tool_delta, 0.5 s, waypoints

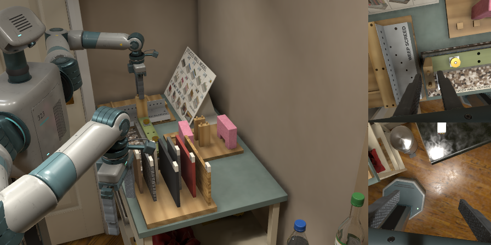R -184 766 869, 0 100 0, -19 0 -98, 128. L -238 943 1876, 0 100 0, 30 0 -95, 34. Base. Camera 1146, -2 51 86, 100 4 0

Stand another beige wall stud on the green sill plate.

R500500500500500500500 L577556450500500499501 B500500500
